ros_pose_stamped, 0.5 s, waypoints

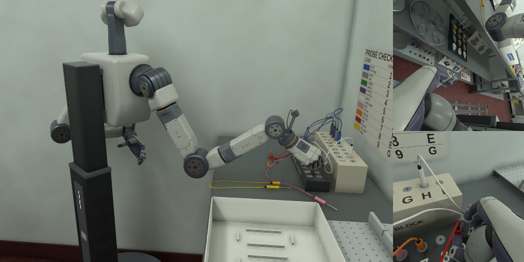R 440 -694 83, 56 1 -83, 3 -100 1, 2, tips 17 34 107, 18 57 109, 7 46 63, -10 44 56, -22 42 50. L 98 27 14, -83 -56 -3, -51 73 46, 96, tips 15 12 123, 21 -106 124, 4 -106 125, -13 -107 122, -28 -104 102. Base. Camera -656 -1246 591, 64 70 -31, 74 -67 1
right_pose: {position: {x: 0.4401, y: -0.6938, z: 0.0831}, orientation: {x: -0.956, y: -0.016, z: -0.293, w: 0.002}}
right_gripper: {position: 0.0024}
right_thumb: {thumb_x: 0.0172, thumb_y: 0.0338, thumb_z: 0.1069}
right_index: {index_x: 0.0183, index_y: 0.0568, index_z: 0.1086}
right_middle: {middle_x: 0.0065, middle_y: 0.0456, middle_z: 0.0626}
right_ring: {ring_x: -0.0102, ring_y: 0.0436, ring_z: 0.0555}
right_little: {little_x: -0.0219, little_y: 0.0418, little_z: 0.0504}
left_pose: {position: {x: 0.0984, y: 0.0268, z: 0.0145}, orientation: {x: 0.365, y: -0.620, z: 0.040, w: 0.693}}
left_gripper: {position: 0.0960}
left_thumb: {thumb_x: 0.0150, thumb_y: 0.0120, thumb_z: 0.1231}
left_index: {index_x: 0.0211, index_y: -0.1056, index_z: 0.1242}
left_middle: {middle_x: 0.0040, middle_y: -0.1062, middle_z: 0.1253}
left_ring: {ring_x: -0.0126, ring_y: -0.1069, ring_z: 0.1215}
left_little: {little_x: -0.0282, little_y: -0.1044, little_z: 0.1022}
base: {forward: 0.0000, left: 0.0000, turn_left: 0.000}

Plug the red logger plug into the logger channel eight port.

right_pose: {position: {x: 0.4666, y: -0.6906, z: 0.0747}, orientation: {x: -0.953, y: -0.021, z: -0.304, w: -0.001}}
right_gripper: {position: 0.0000}
right_thumb: {thumb_x: 0.0183, thumb_y: 0.0452, thumb_z: 0.1009}
right_index: {index_x: 0.0204, index_y: 0.0461, index_z: 0.1025}
right_middle: {middle_x: 0.0066, middle_y: 0.0456, middle_z: 0.0627}
right_ring: {ring_x: -0.0105, ring_y: 0.0432, ring_z: 0.0553}
right_little: {little_x: -0.0215, little_y: 0.0417, little_z: 0.0503}
